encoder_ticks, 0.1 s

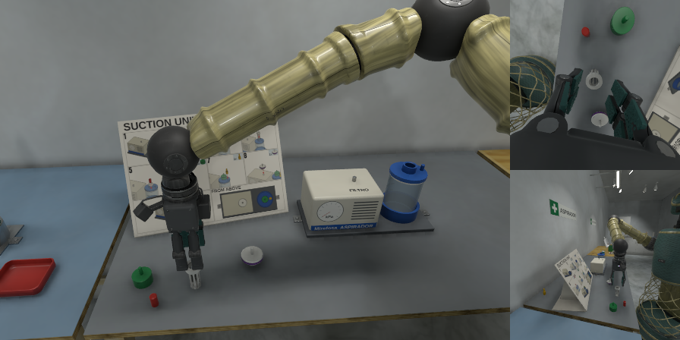R joints 120 14 57 96 120 66 11, 725 77 106, 0 0 -100, 83 -56 0, 52. Torso joints 480. Base. Camera 276 263 597, 66 -52 -54, -62 -78 -1
3417,2209,2701,3142,3408,2798,2174,52,480,0,0,2048

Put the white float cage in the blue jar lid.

3414,2206,2699,3142,3406,2795,2181,52,480,0,0,2048
